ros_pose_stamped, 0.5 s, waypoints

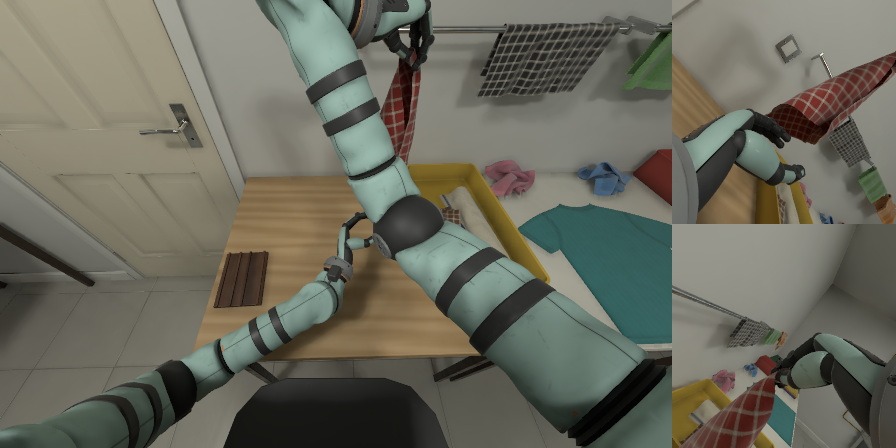R 547 -117 486, 35 -48 -81, 21 -80 56, 0, tips 12 39 104, 18 44 106, 3 37 105. L 459 -89 199, 35 -90 26, -93 -36 1, 36, tips 12 -15 104, 18 -63 105, 3 -64 105. Base. Head 0 46. Camera 114 1 614, 64 0 -77, 0 -100 0
right_pose: {position: {x: 0.5474, y: -0.1175, z: 0.4862}, orientation: {x: 0.938, y: 0.154, z: 0.139, w: 0.276}}
right_gripper: {position: 0.0000}
right_thumb: {thumb_x: 0.0123, thumb_y: 0.0393, thumb_z: 0.1041}
right_index: {index_x: 0.0182, index_y: 0.0436, index_z: 0.1059}
right_middle: {middle_x: 0.0032, middle_y: 0.0374, middle_z: 0.1049}
left_pose: {position: {x: 0.4594, y: -0.0887, z: 0.1993}, orientation: {x: 0.502, y: -0.341, z: 0.655, w: 0.451}}
left_gripper: {position: 0.0359}
left_thumb: {thumb_x: 0.0122, thumb_y: -0.0151, thumb_z: 0.1043}
left_index: {index_x: 0.0179, index_y: -0.0631, index_z: 0.1050}
left_middle: {middle_x: 0.0035, middle_y: -0.0640, middle_z: 0.1053}
base: {forward: 0.0000, left: 0.0000, turn_left: 0.000}
head: {pan: -0.001, tilt: 0.799}

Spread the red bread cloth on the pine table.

right_pose: {position: {x: 0.5473, y: -0.1182, z: 0.4862}, orientation: {x: 0.938, y: 0.155, z: 0.140, w: 0.276}}
right_thumb: {thumb_x: 0.0173, thumb_y: 0.0713, thumb_z: 0.0846}
right_index: {index_x: 0.0152, index_y: 0.0181, index_z: 0.0918}
right_middle: {middle_x: 0.0047, middle_y: 0.0263, middle_z: 0.0971}
left_pose: {position: {x: 0.4749, y: -0.1064, z: 0.1972}, orientation: {x: 0.531, y: -0.252, z: 0.707, w: 0.394}}
left_gripper: {position: 0.0349}
left_thumb: {thumb_x: 0.0132, thumb_y: -0.0161, thumb_z: 0.1043}
left_index: {index_x: 0.0178, index_y: -0.0627, index_z: 0.1049}
left_middle: {middle_x: 0.0034, middle_y: -0.0630, middle_z: 0.1053}
